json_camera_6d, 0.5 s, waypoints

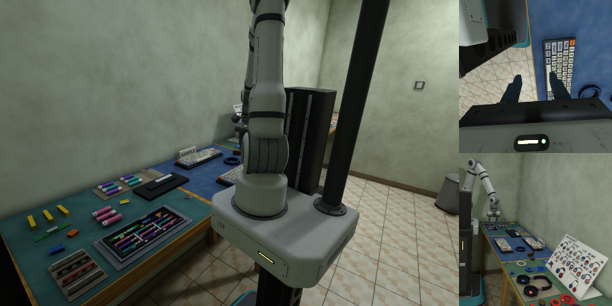R 77 -17 975, -3 93 36, -79 -25 57, 50. Base. Camera 523, 3 -93 -36
{"arm": {"position": [0.077, -0.017, 0.975], "rotation": [-0.619, 0.260, -0.742, -0.785, -0.245, 0.569], "gripper": 0.050}, "base": [0.000, 0.000, 0.000]}

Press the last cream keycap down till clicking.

{"done": true}
